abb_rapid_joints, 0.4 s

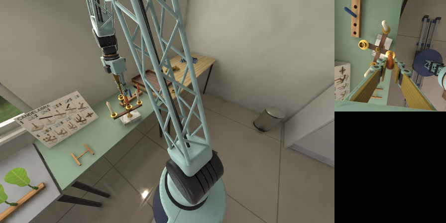R joints 17 26 111 0 43 73, 682 -193 1112, 0 0 -100, -100 0 0, 20. Torso joints 172. Base. Camera 28 146 1602, 42 -55 -73, -80 -60 0
MoveAbsJ [16.5,26.1,110.9,0.0,43.0,73.3], vmax, fine, tool0;
g_MoveTo 20.4;
Set_torso [172.0];
Set_base [0.0,0.0,0.0];

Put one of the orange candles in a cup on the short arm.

MoveAbsJ [16.4,27.3,112.0,0.0,40.6,73.5], vmax, fine, tool0;
g_MoveTo 0.4;
Set_base [0.0,0.1,0.0];
